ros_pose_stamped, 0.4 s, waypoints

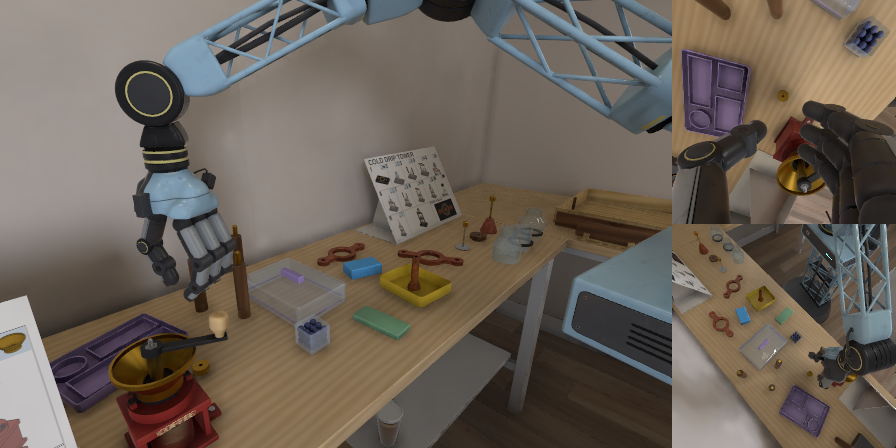R 572 608 194, 0 0 -100, -78 -62 0, 40, tips 0 -33 176, 30 30 178, 0 30 178, -30 30 178. Camera 0 687 467, 79 -51 -34, -54 -84 -1
pose: {position: {x: 0.5720, y: 0.6081, z: 0.1936}, orientation: {x: 0.901, y: -0.434, z: -0.001, w: 0.001}}
gripper: {position: 0.0402}
thumb: {thumb_x: 0.0000, thumb_y: -0.0333, thumb_z: 0.1758}
index: {index_x: 0.0303, index_y: 0.0301, index_z: 0.1777}
middle: {middle_x: 0.0000, middle_y: 0.0302, middle_z: 0.1779}
ring: {ring_x: -0.0303, ring_y: 0.0303, ring_z: 0.1777}

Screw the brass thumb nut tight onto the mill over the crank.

pose: {position: {x: 0.5741, y: 0.6084, z: 0.0601}, orientation: {x: 0.966, y: -0.260, z: -0.003, w: -0.001}}
gripper: {position: 0.0400}
thumb: {thumb_x: 0.0000, thumb_y: -0.0333, thumb_z: 0.1761}
index: {index_x: 0.0303, index_y: 0.0301, index_z: 0.1774}
middle: {middle_x: 0.0000, middle_y: 0.0301, middle_z: 0.1779}
ring: {ring_x: -0.0303, ring_y: 0.0304, ring_z: 0.1776}
